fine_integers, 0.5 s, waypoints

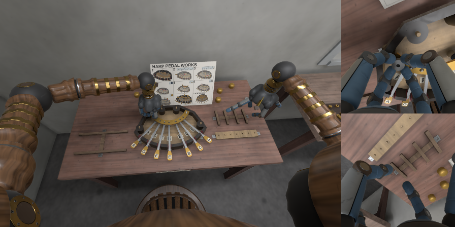R 549 -499 199, 0 0 -100, 100 2 0, 38, tips 0 -29 179, 143 0 160, 0 28 179, -146 0 158. L 623 68 113, 0 0 -100, 41 -91 0, 22, tips 0 21 178, 20 0 179, 0 -21 178, -21 0 178. Base. Head -4 58. Camera 106 -8 934, 52 -4 -85, -8 -100 0
54934,-49859,19914,21918,22470,60,3777,0,-2902,17911,14347,-14,15986,-46,2835,17857,-14593,0,15770,62319,6815,11277,-30688,-6550,-69,2203,0,2059,17804,2044,-27,17876,-17,-2104,17824,-2121,15,17809,0,0,0,-765,10134

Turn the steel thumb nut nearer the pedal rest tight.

54899,-49860,19920,21916,22472,63,3806,0,-2910,17910,14733,-14,15601,-45,2866,17868,-14542,0,15809,62326,6801,11395,-30144,8670,48,710,0,1192,17342,644,173,17176,119,-824,17145,-907,-145,17197,-3,1,6,-768,10135
